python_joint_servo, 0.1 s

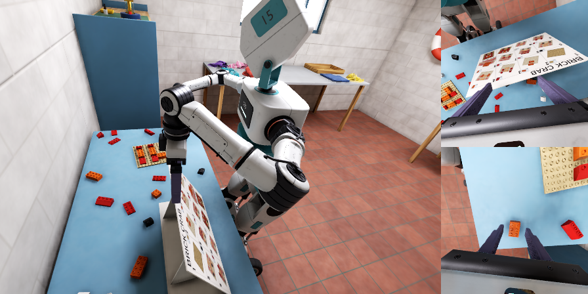R joints 66 72 -77 99 -99 81 -60, 430 -410 806, 1 0 -100, 100 -4 1, 60. L joints 114 63 -89 101 -74 109 -139, 420 339 1070, 0 0 -100, 0 100 0, 128. Torso joints 333. Base. Camera 407 799 1533, -18 -80 -58, -98 14 12
right.servo_j([1.144, 1.251, -1.343, 1.736, -1.734, 1.412, -1.047])
right.gripper.move(0.060)
left.servo_j([1.991, 1.100, -1.555, 1.765, -1.299, 1.911, -2.428])
left.gripper.move(0.128)
torso.move(0.333)
base.move(0.000, 0.000, 0.000)

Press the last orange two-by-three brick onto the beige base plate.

right.gripper.move(0.046)
